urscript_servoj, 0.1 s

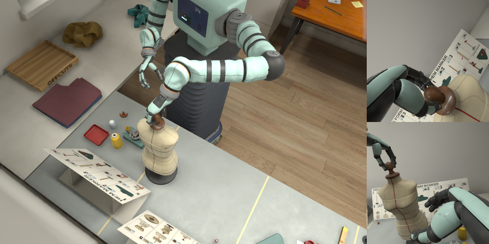R joints 24 -1 -35 123 38 -91 101, 382 105 402, 3 83 -56, 100 -4 0, 50, tips 13 8 105, 17 71 105, 3 70 105. L joints 94 80 -83 104 99 -74 71, 522 293 483, -1 1 -100, -100 -2 1, 24, tips 13 -20 104, 20 -58 106, 5 -56 105. Torso joints 398. Base. Camera 817 707 1263, -38 -37 -85, -73 68 3
servoj([0.4134, -0.0115, -0.6071, 2.1547, 0.6646, -1.5907, 1.7715]) # right
rq_move(97) # right
set_thumb([0.013, 0.008, 0.105]) # right
set_index([0.017, 0.071, 0.105]) # right
set_middle([0.003, 0.070, 0.105]) # right
servoj([1.6325, 1.4014, -1.4463, 1.8229, 1.7332, -1.2852, 1.2457]) # left
rq_move(178) # left
set_thumb([0.013, -0.020, 0.104]) # left
set_index([0.020, -0.058, 0.106]) # left
set_middle([0.005, -0.056, 0.105]) # left
set_torso([0.398])
set_base([0.000, 0.000, 0.0000])

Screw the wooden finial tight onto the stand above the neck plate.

servoj([0.4109, -0.0098, -0.6083, 2.1550, 0.6627, -1.5874, 1.7703]) # right
rq_move(96) # right
set_index([0.018, 0.070, 0.105]) # right
servoj([1.5316, 1.4302, -1.3589, 1.7151, 2.0011, -1.1007, 0.5066]) # left
rq_move(227) # left
set_thumb([0.013, -0.029, 0.102]) # left
set_index([0.019, -0.052, 0.105]) # left
set_middle([0.005, -0.052, 0.104]) # left
set_base([0.000, 0.000, 0.0001])
